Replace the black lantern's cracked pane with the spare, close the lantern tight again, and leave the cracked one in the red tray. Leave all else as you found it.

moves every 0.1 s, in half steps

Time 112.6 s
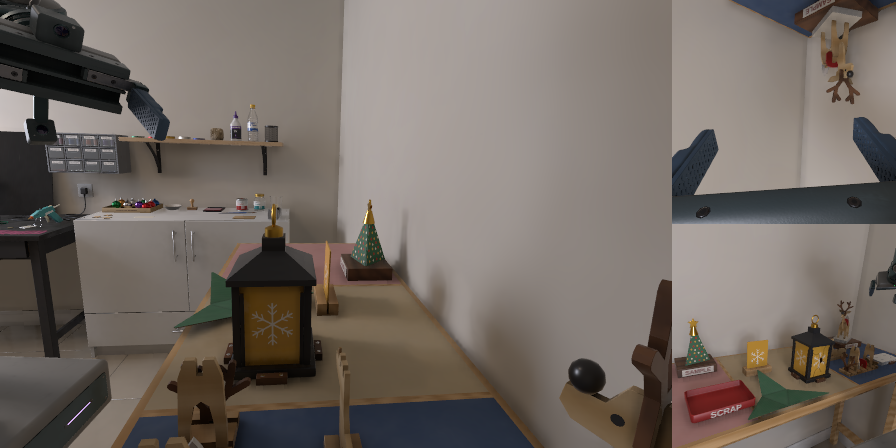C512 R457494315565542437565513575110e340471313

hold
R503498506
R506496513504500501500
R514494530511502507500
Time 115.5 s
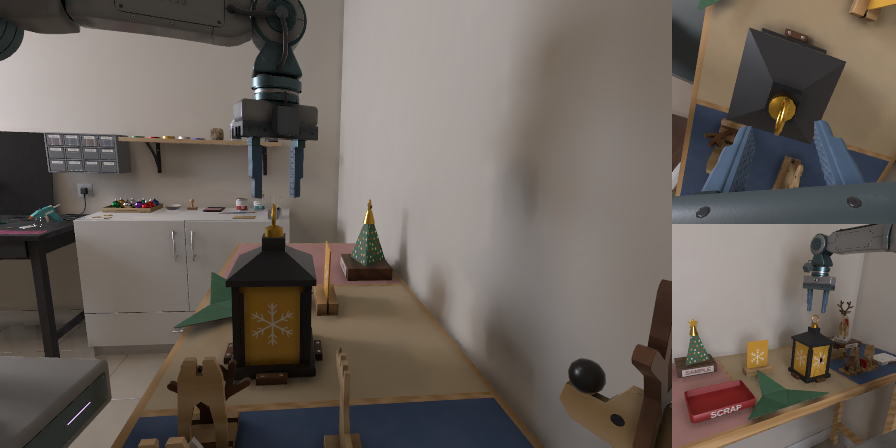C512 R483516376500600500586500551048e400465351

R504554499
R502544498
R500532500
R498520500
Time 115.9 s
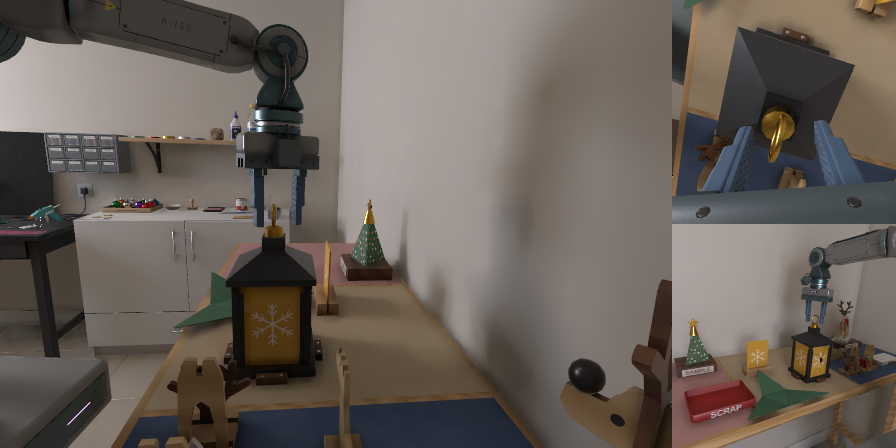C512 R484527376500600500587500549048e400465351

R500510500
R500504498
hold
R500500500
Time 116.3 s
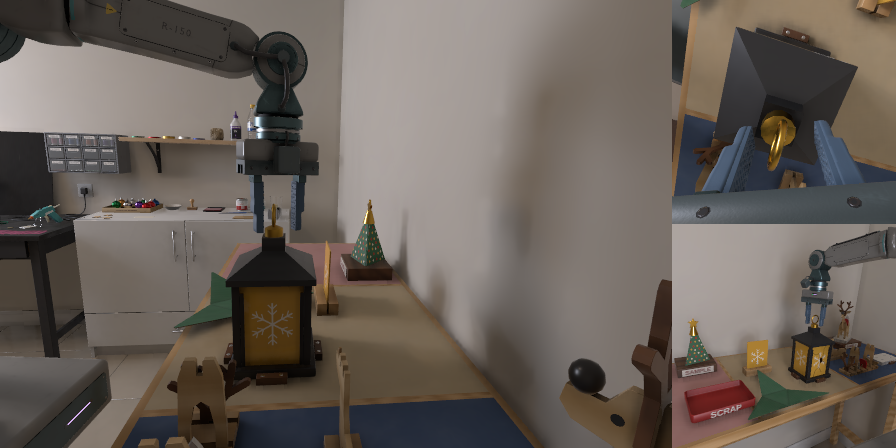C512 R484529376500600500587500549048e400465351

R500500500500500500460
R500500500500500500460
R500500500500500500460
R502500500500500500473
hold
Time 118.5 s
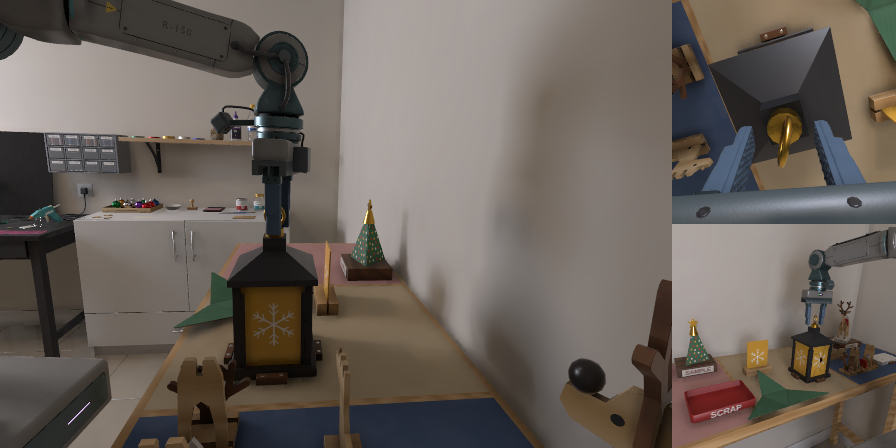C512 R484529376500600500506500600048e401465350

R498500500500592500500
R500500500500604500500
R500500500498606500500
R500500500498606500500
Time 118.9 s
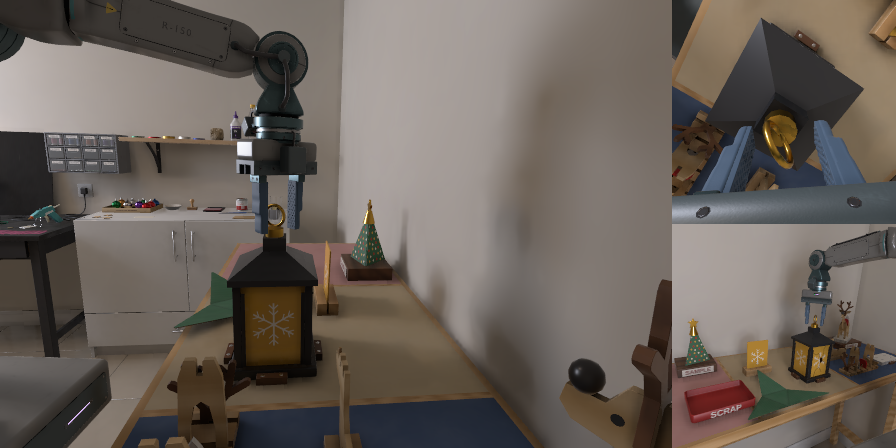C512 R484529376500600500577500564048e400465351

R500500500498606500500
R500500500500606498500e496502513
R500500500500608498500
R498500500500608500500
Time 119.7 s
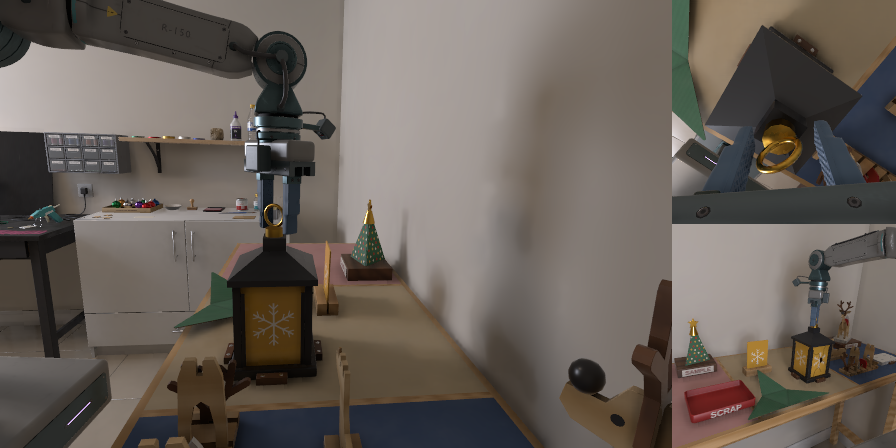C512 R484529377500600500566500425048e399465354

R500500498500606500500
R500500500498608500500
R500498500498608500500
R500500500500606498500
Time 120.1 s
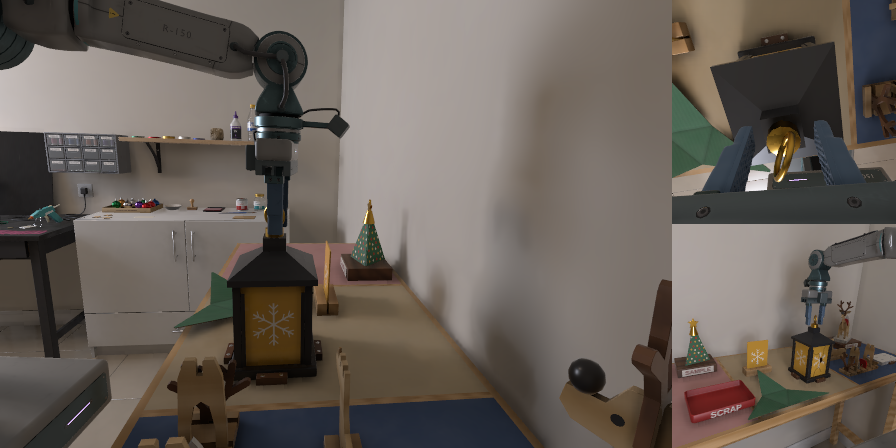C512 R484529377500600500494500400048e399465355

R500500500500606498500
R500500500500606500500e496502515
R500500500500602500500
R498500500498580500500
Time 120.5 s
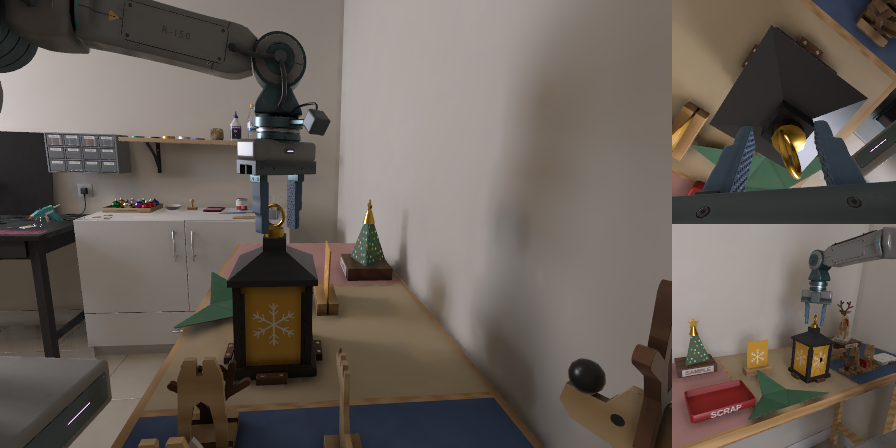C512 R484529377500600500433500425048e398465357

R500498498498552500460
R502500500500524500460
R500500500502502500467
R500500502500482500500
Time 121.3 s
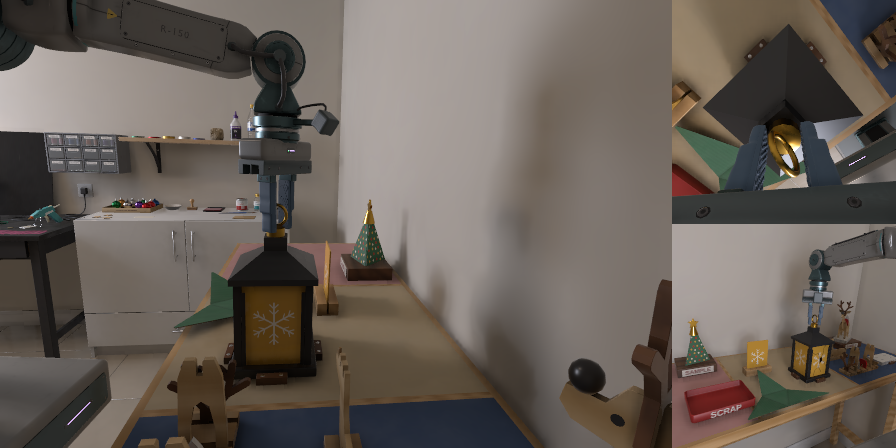C512 R484529377500600500459500409026e398465356

R502500500500394500500
R502500498500392500500
R502500498500392500500
R501500496500392500500
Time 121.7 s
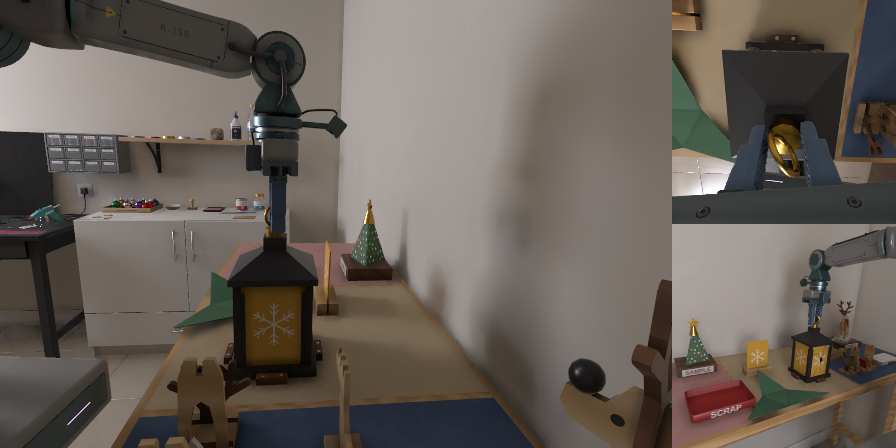C512 R484529377500600500534500406026e399465354

R502500498500392500500
R501500496500392500500e502500502
R503500496500392500500
R503502496500392500500
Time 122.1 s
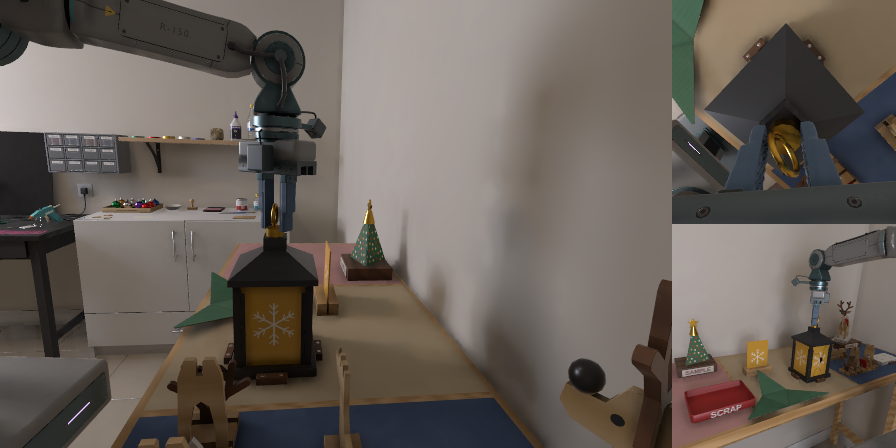C512 R483529377500600501590500457026e399465354

R503502496500392500500
R505502495500392500500
R505502495500392500500
R505502495500392500500
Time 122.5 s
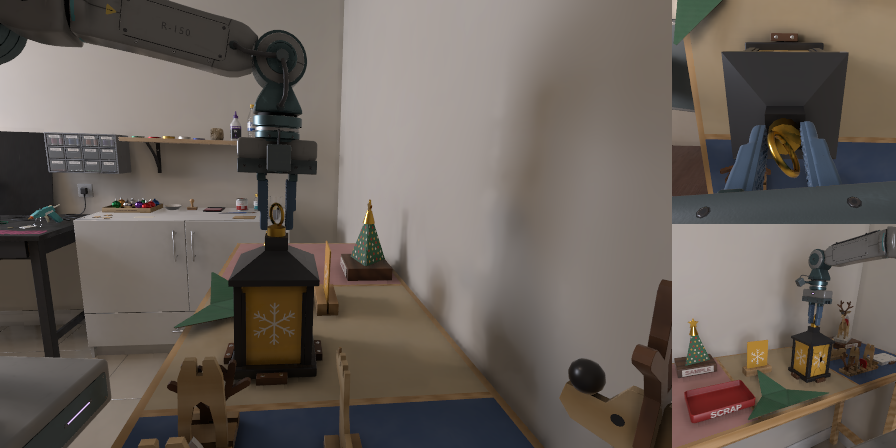C512 R483528377499600501595500532026e400465352

R505504495500392498500
R505504495500394498500
R505504495500394498500
R505504495500392498500
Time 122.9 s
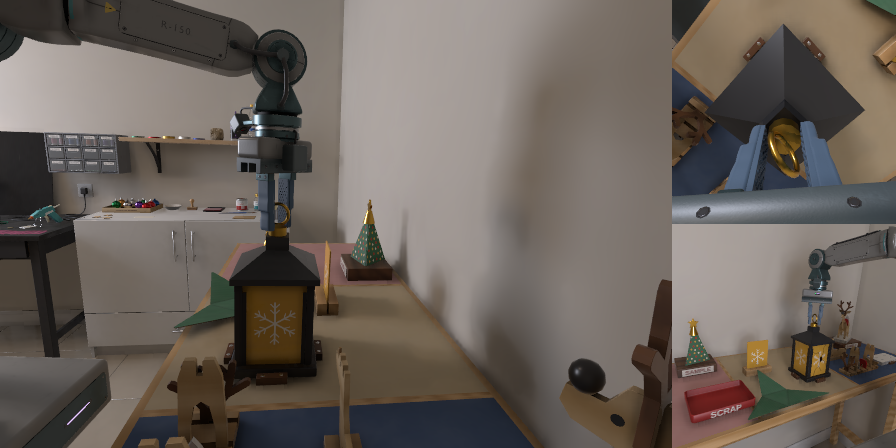C512 R483528377499600500546500589026e400465351

R505504495502396498500
R505504495502418500500
R506504497500446500500
R506504497500472498500
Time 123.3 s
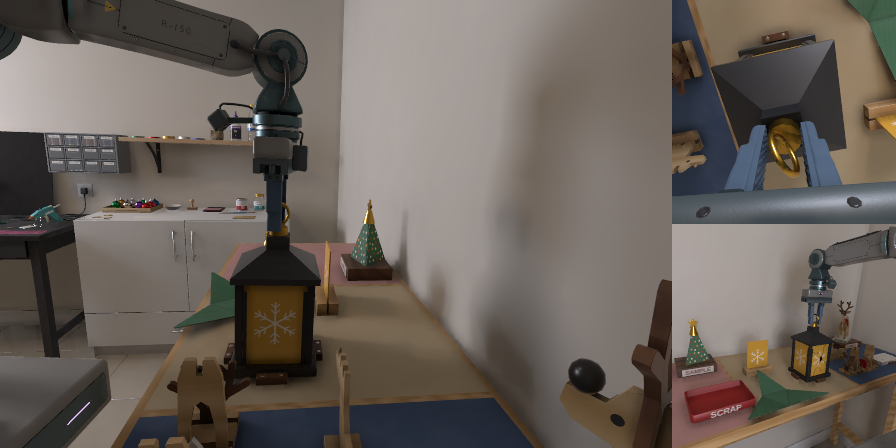C512 R483528377499600500497500600026e401465350

hold
hold
R504504498
R500504498
R496504499
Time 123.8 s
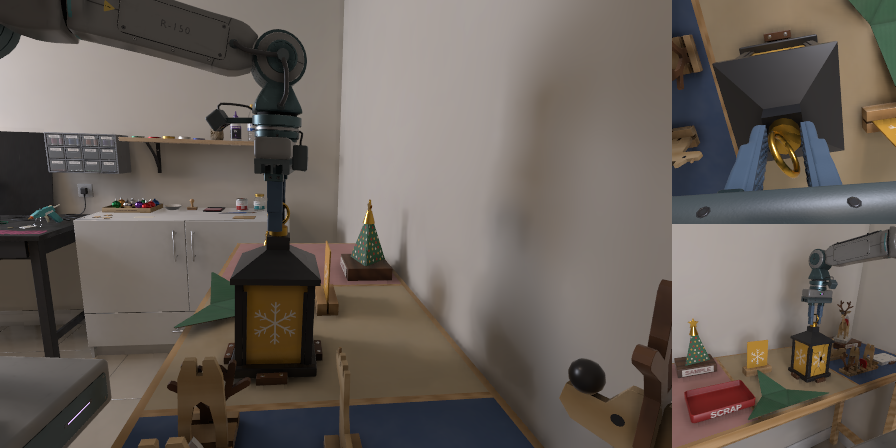C512 R483528377500600500495500600026e400465350

R492504499
R494502499
R496502501
R498500500
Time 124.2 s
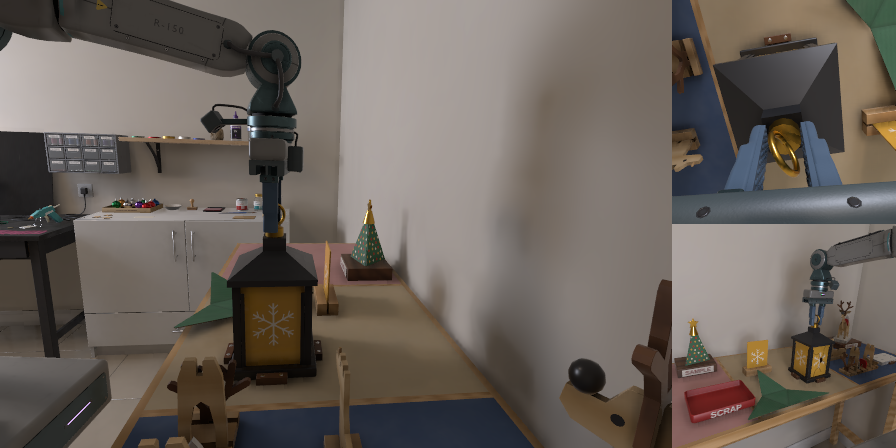C512 R482529377500600500495500600026e399464349

hold
hold
R502504500500516500522
R506508501498536500500
R506508501498568500500
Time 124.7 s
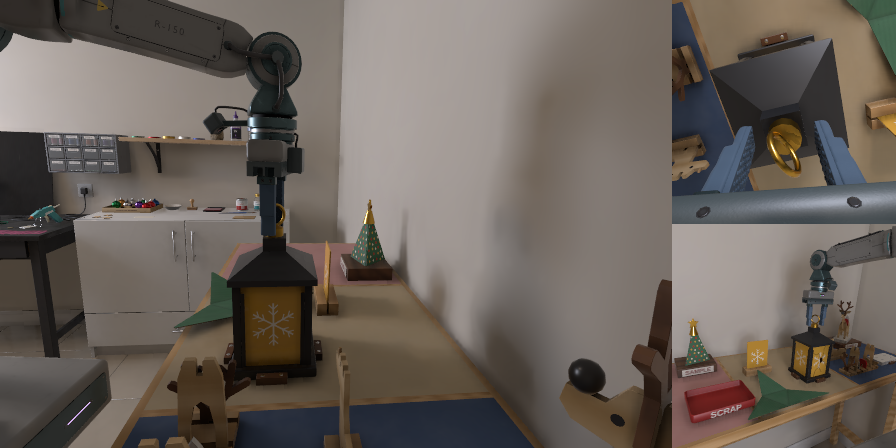C512 R482529377500600500502500600048e399464349

R502502500500594500500e500502512
R498500498500608500500
R500500500498610500500
R502500500498612500500
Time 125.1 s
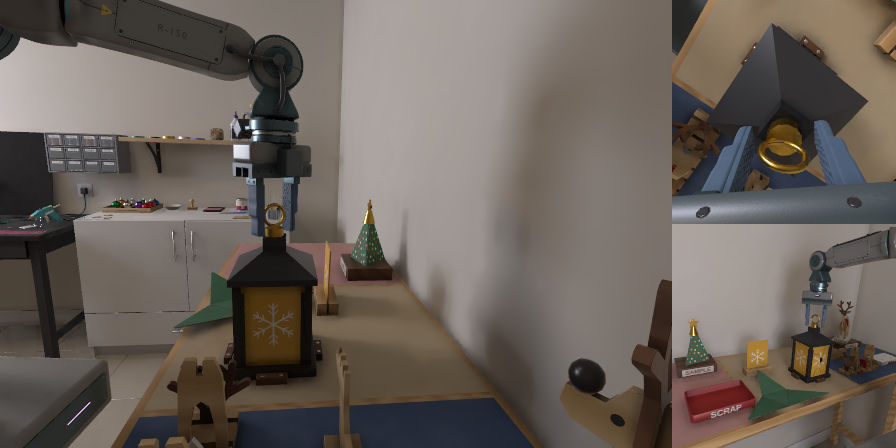C512 R482530377500600500572500570048e399465351

R500498500500612498500
R498500498500610498500
R500500500500610500500
R502500500498612500500
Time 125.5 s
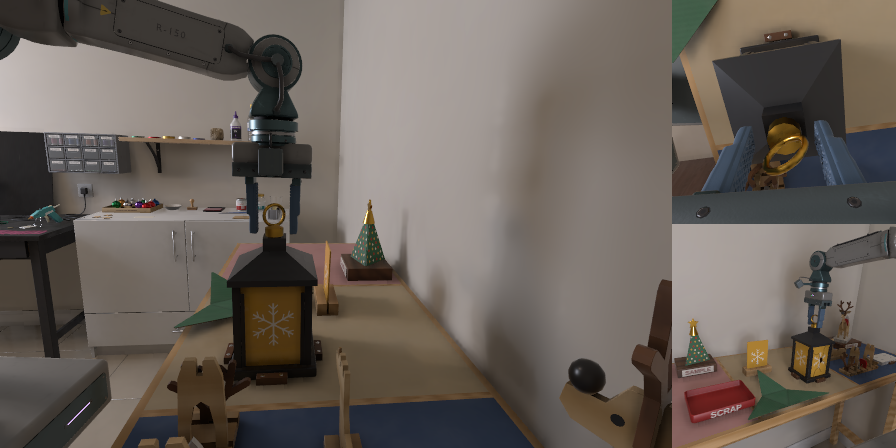C512 R482530377500600500600500496048e399465352

R500500500498612500500
R498500500500610500500
R500500500500610500500
R500500500498610500500
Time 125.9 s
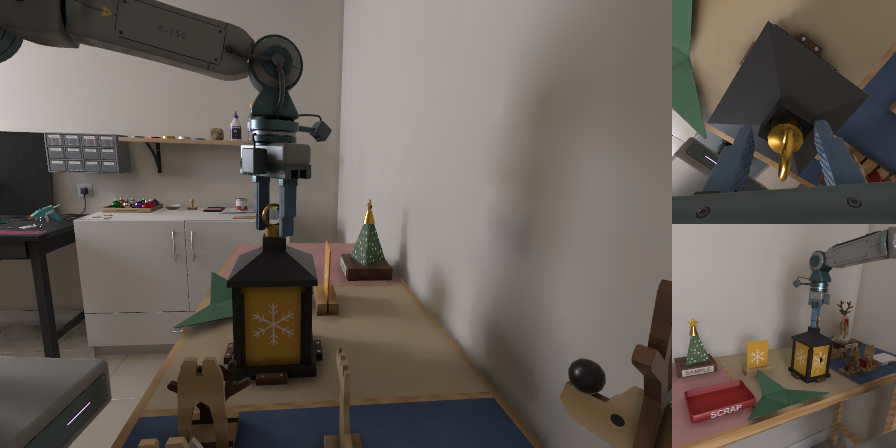C512 R482530377500600500566500425048e398465353

R500500500498610500500
R500500500500610498500e496500513
R500500498500612498500
R500500500500612500500
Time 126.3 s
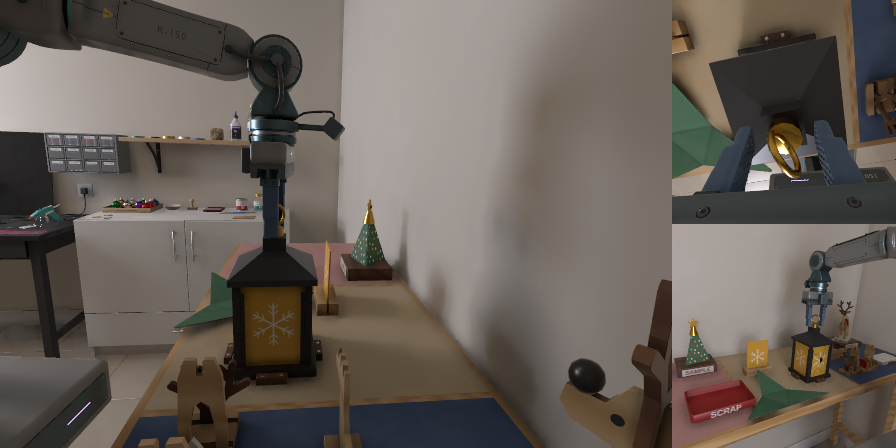C512 R483530377500600500502500400048e398465355

R500500498500610500500
R500500500500610500500
R498498500498610500500
R500498500498612500500
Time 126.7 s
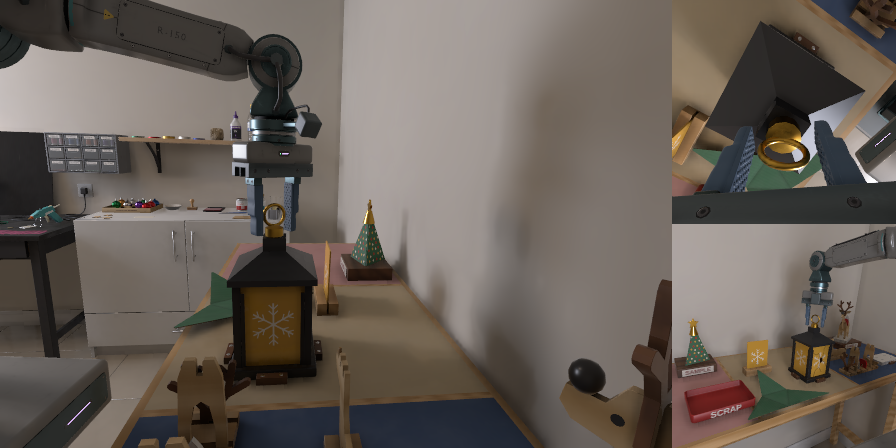C512 R482530377500600500422500437048e398465356

R500500500500612498500
R500500500500610498500
R500500500500606498500
R500504500500582500500e498502516
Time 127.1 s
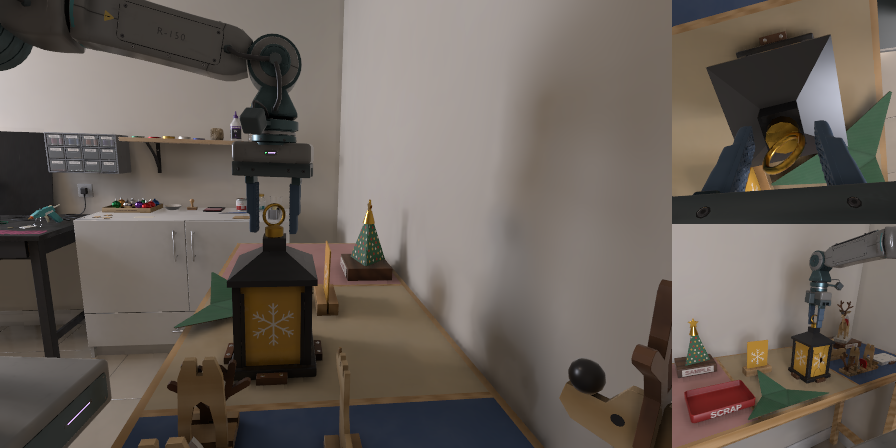C512 R482530377500600500401500512048e397465358

R500508500500554500460
R500506500500524500460
R500502498500502500460
R500500498500482500490
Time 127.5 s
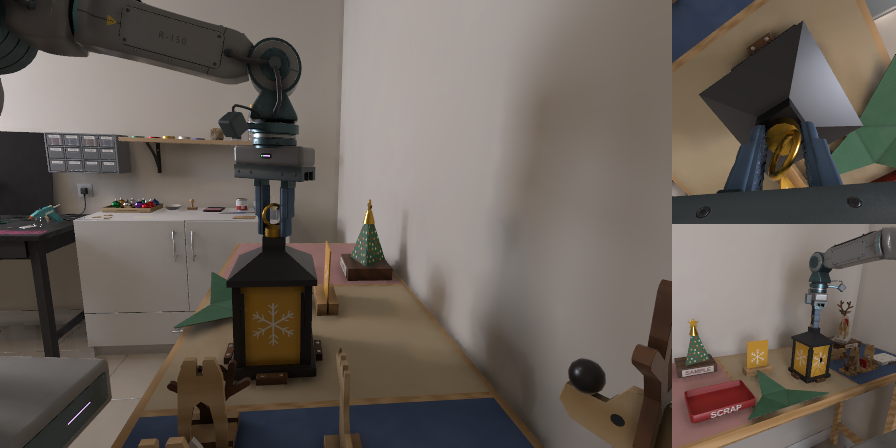C512 R483531377500600500406500534027e397465360

R500500498500462500490
R500500498500430500490
R500500498500404500500
R500500498500392502500
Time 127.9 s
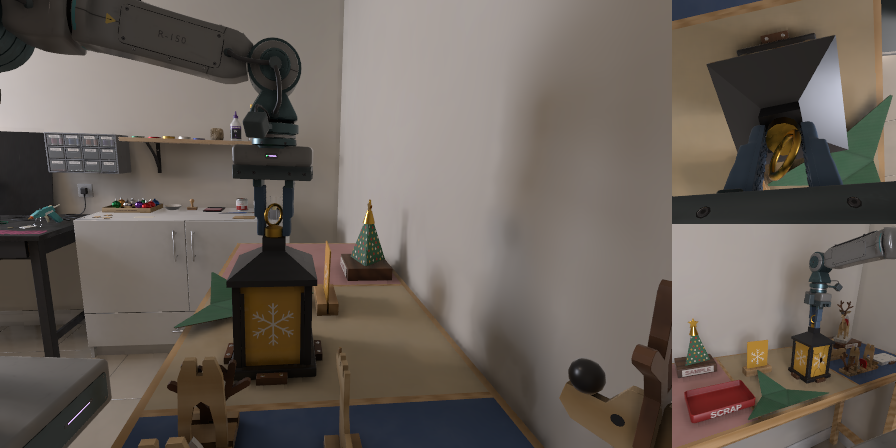C512 R482531377500600500401500489027e397465358

R500500498500390502500
R500500498500390502500
R500500498500390502500
R502500500500390502500
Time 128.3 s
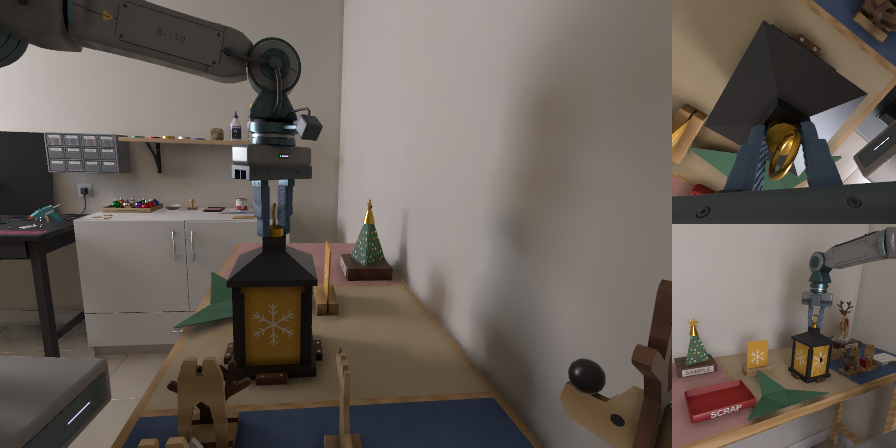C512 R482531377501600500439500421027e397465355

R502500500500388502500
R502502500500388502500
R500502500500390502500
R500502500500390502500
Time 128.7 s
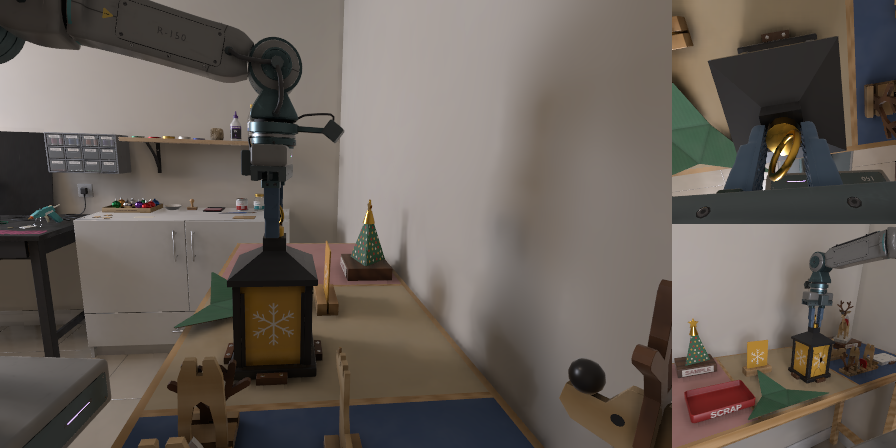C512 R482531377500600500515500401027e398465354

R502502502500388502500e500502500
R502502502502388500500
R502502502502390502500
R500502502502390502500
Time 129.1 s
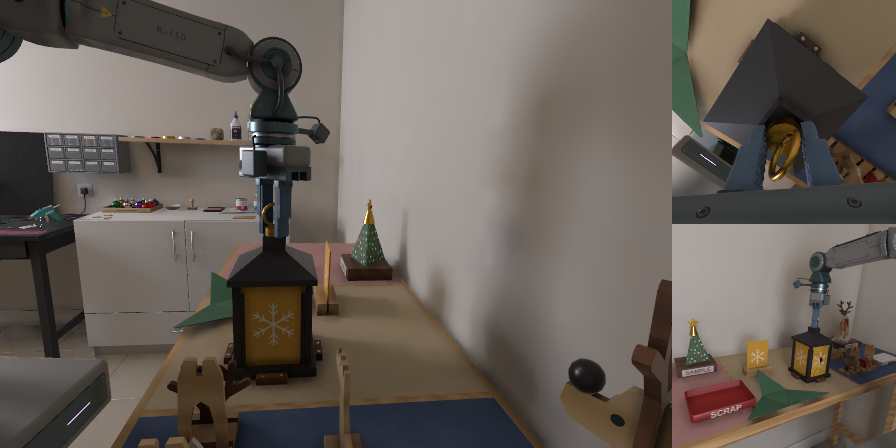C512 R482531376500600500581499442027e398465353

R500502502502390502500
R500502502502388502500
R501502504500388502500
R501502504500390502500
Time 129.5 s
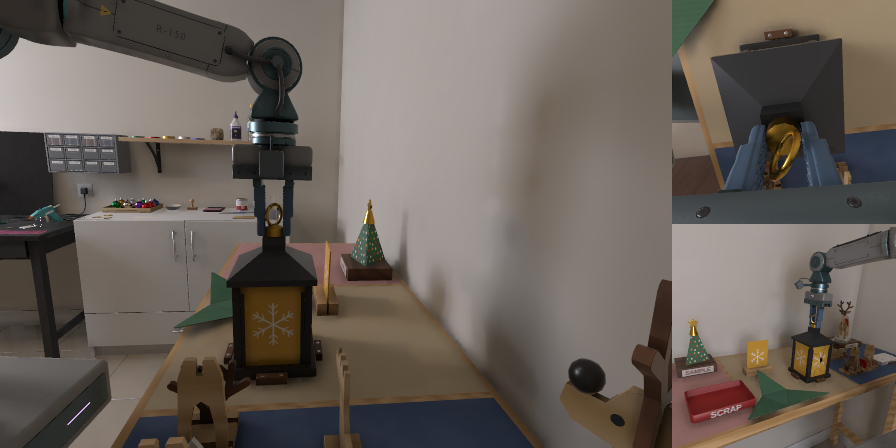C512 R482530376501600500598499519027e399464351

R500502502500390502500
R500502502500390502500
R500502502501388504500
R498502502501388504500e502500504
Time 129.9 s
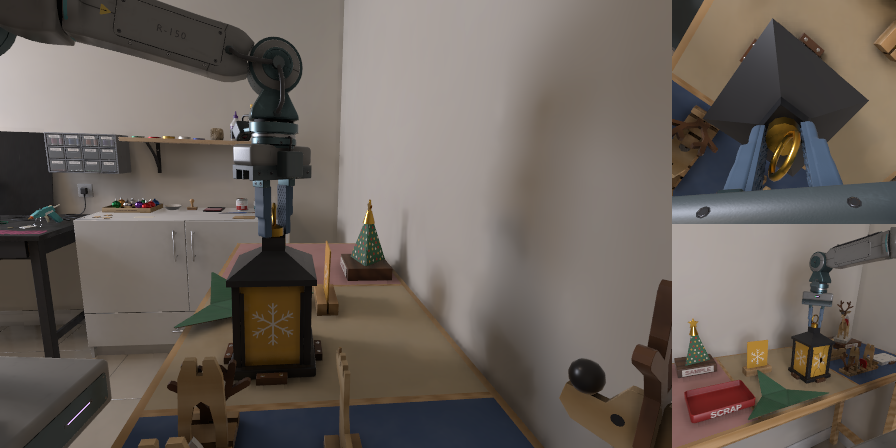C512 R483530377501600500555499584027e399464350

R498502502500394502500
R498502500500418502500
R498502500500446502500
R498502500500474500500
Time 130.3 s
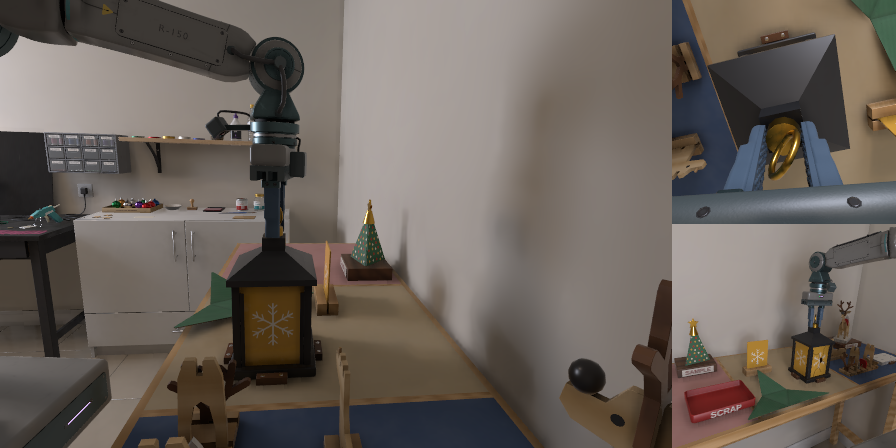C512 R483530377500600500498500600027e400464350

hold
R498502500500498500500
hold
hold
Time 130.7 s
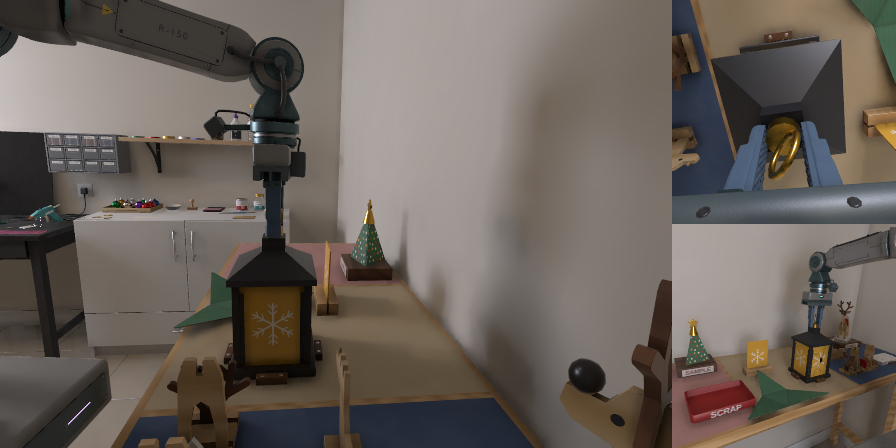C512 R483530377500600500493500600027e400464350

R498502500500518500521
R498502500500540500500
R498502500500570500500
R500498500500596500500
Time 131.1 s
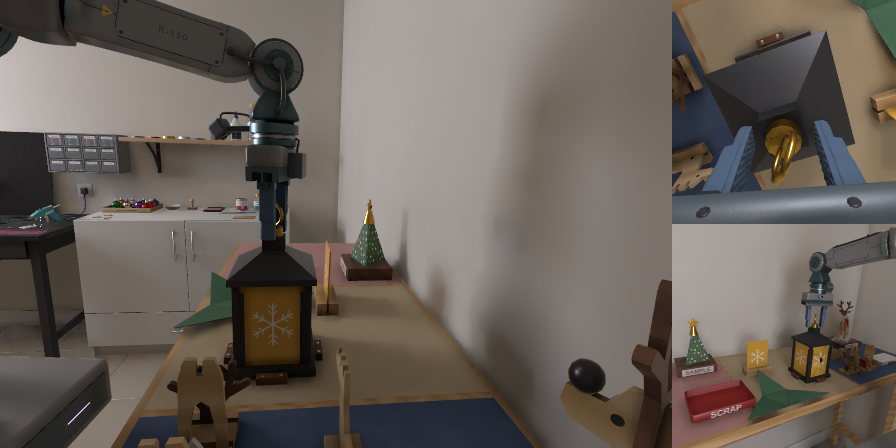C512 R482531377500600500520500598048e399464350

R500498500498610500500
R500500500498612500500
R500500500500612500500
R500500498500612498500
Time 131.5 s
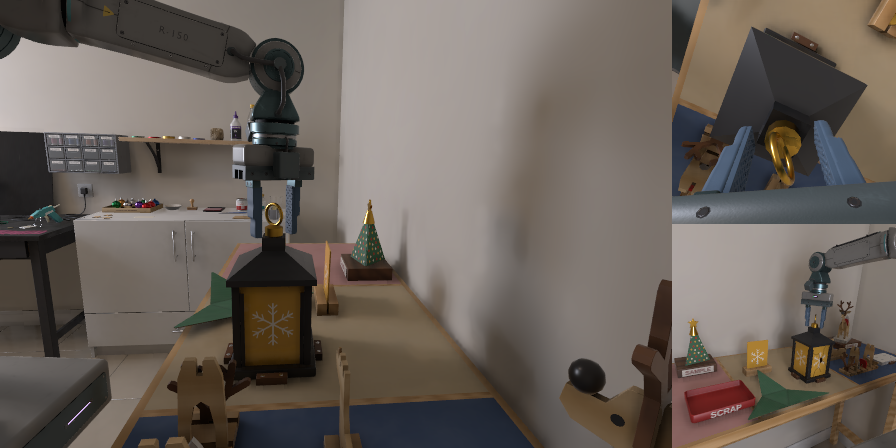C512 R482531377500600500585500553048e399464351

R500500498498612500500
R500500500498612500500
R502500500500612500500
R500500500500612498500e496502513
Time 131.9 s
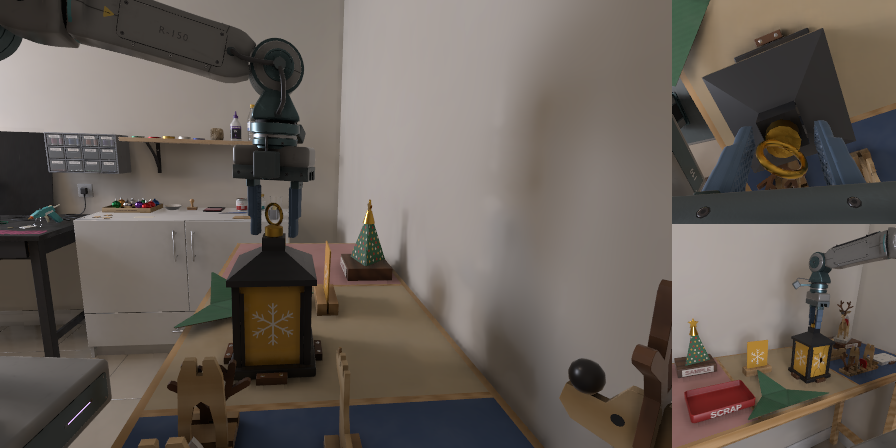C512 R483531377500600500597500475048e399464352

R500500500498612500500
R498500502498612500500
R500500498500612500500
R500498498500612498500
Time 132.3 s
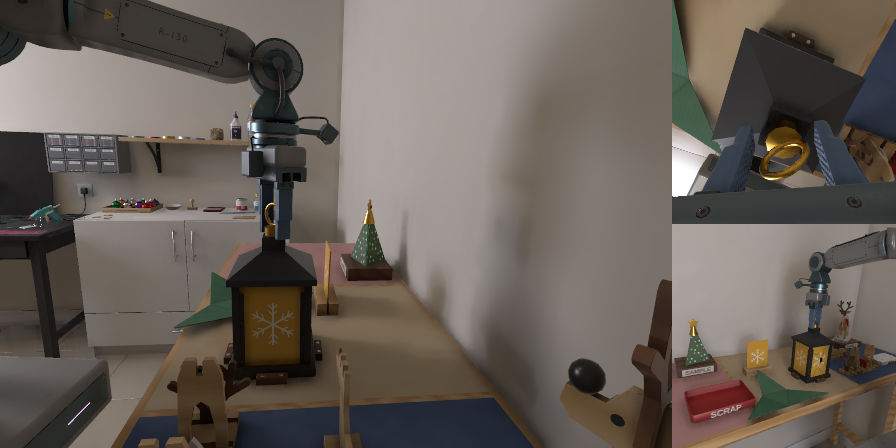C512 R482531377500600500548500412048e398465354

R500500500500612500500
R500500500500612500500
R500500500498612500500
R500500500498612500500
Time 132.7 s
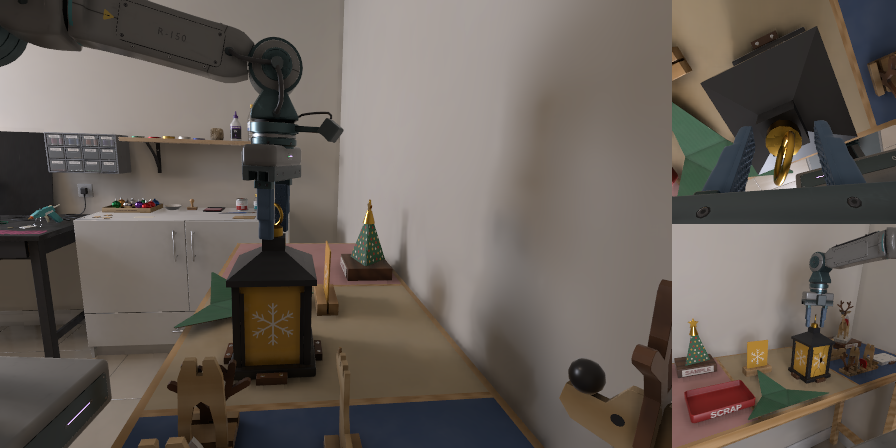C512 R482531377500600500469500405048e398465355

R500500502500612500500
R500500500500608498500
R500498500500584498500
R500500500500554500460
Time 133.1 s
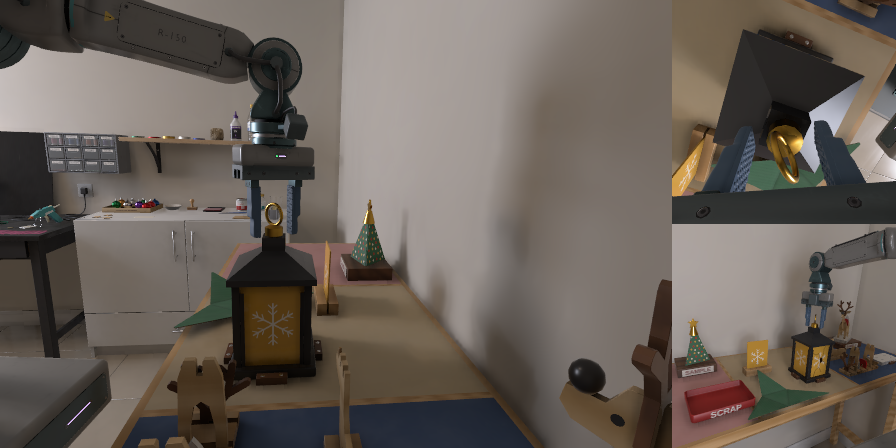C512 R482531377500600500416500446048e397465356

R500500498500524500460
R500500498500502500470
R500500500500482500500
R500500500500462500500e501500506
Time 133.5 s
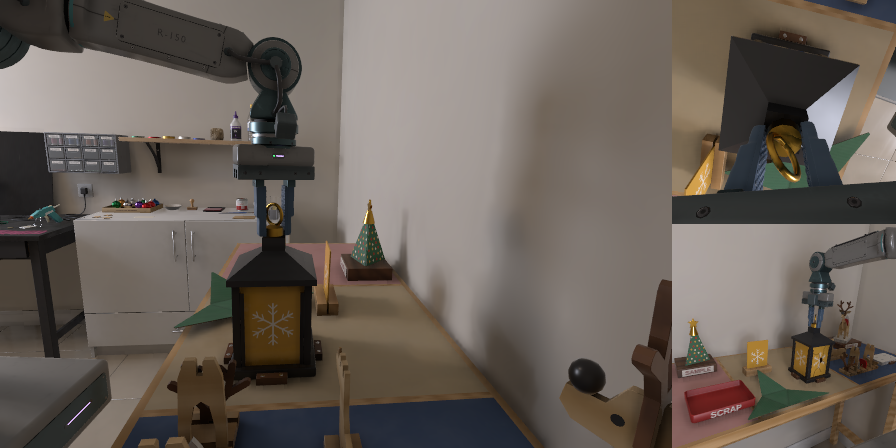C512 R482531377500600500409500458026e397465356

R500500500500432500500
R500500500500404500500
R502500500500390502500
R502500500500388502500
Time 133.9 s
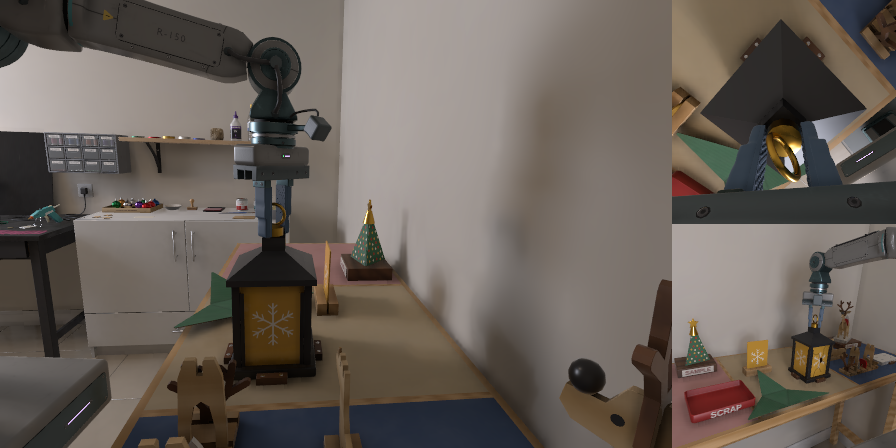C512 R482531377500600500444500417026e398465355

R500500500500388502500
R500500500500388500500
R500500500500390500500
R502500500500390502500
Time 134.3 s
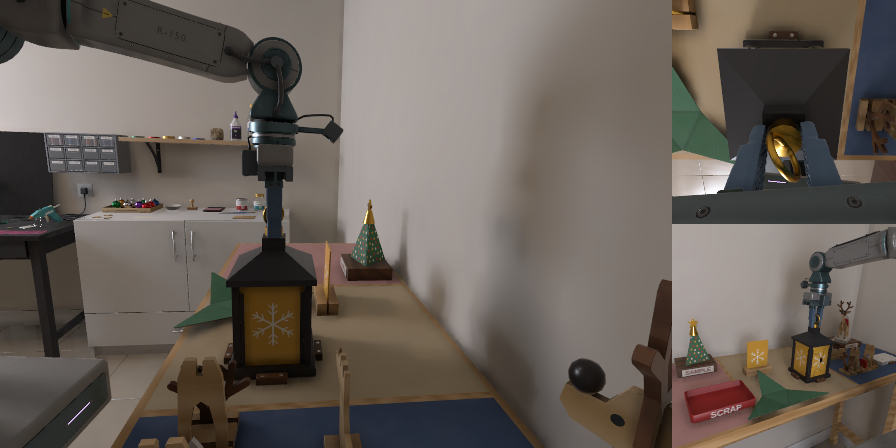C512 R482531377500600500522500402026e398464353

R502500500500388502500
R502500500502388502500
R500500500502388502500
R500500500502388502500
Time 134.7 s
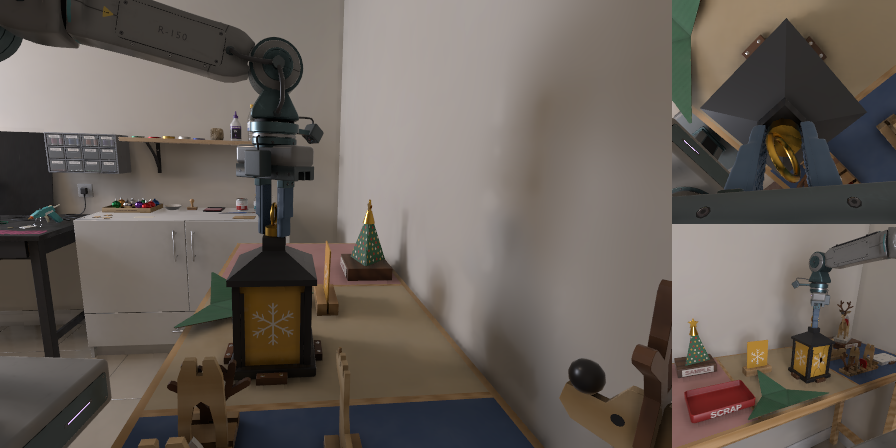C512 R482530377500600500591499458026e399464352

R500500500502388502500e500500500
R500500500502388502500
R500500500502388502500
R500500500500388502500
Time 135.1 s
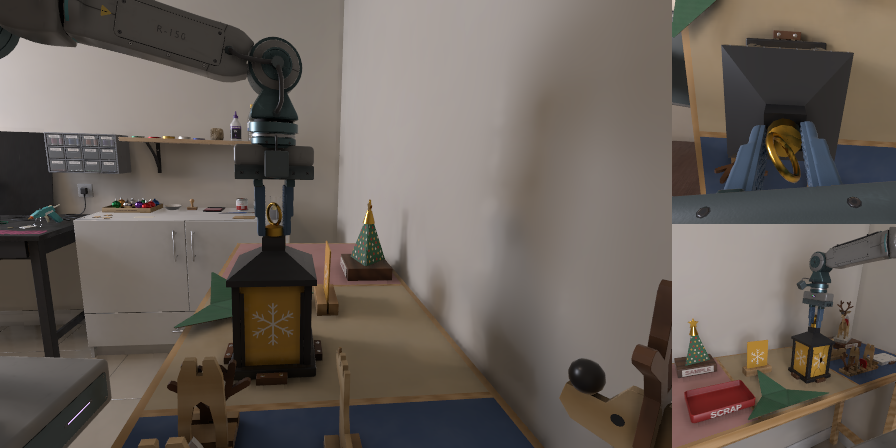C512 R482530377501600500593499537026e399464351

R500500500500388502500
R500500500500388502500
R500502500500388502500
R500502500500394502500
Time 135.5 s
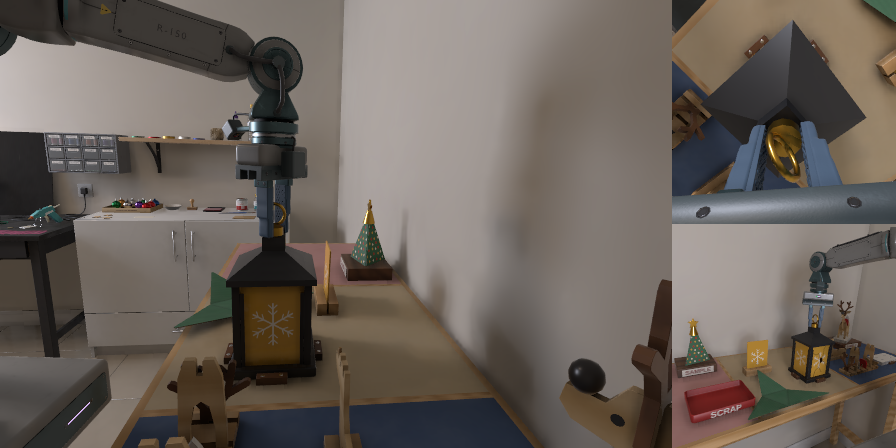C512 R482530377501600500537500593026e399464350

R500500500500418502500
R500500500500446502500
R500500500500472500500
hold
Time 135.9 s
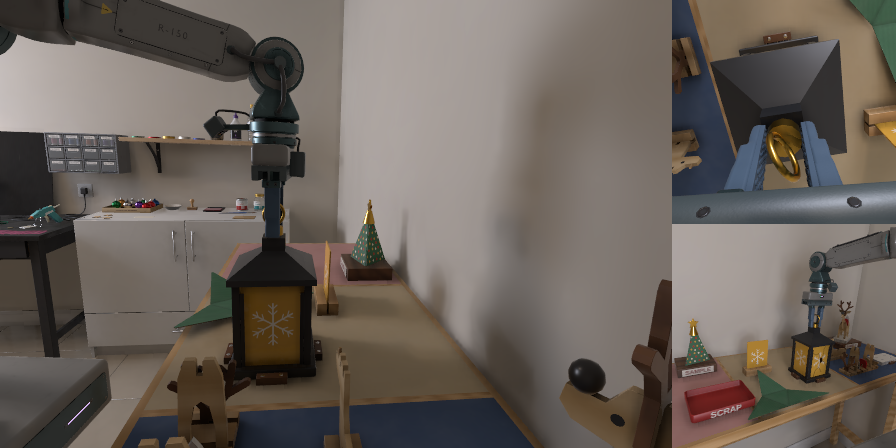C512 R482530377500600500494500600026e400464349

hold
R500500500500518500521
R500500500500538500500
R500500500500566500500
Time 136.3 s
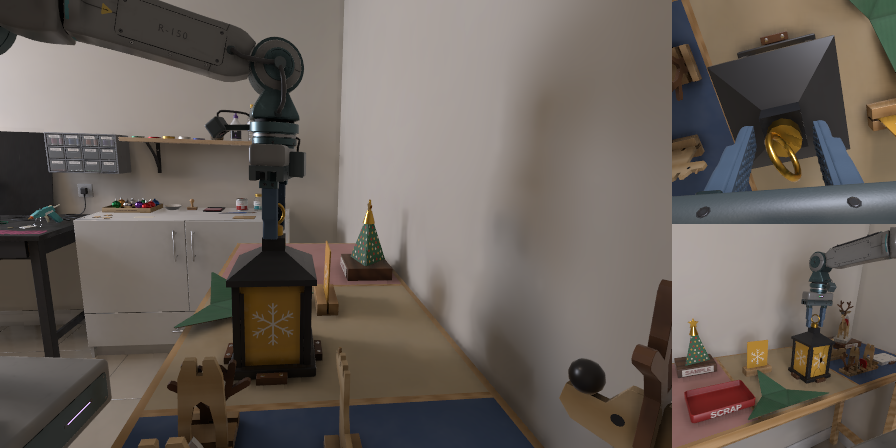C512 R482530377500600500502500600046e400464349

R500500500498588500500
R500500500498600500500
R500500500500602500500e495500511
R500500500500602498500
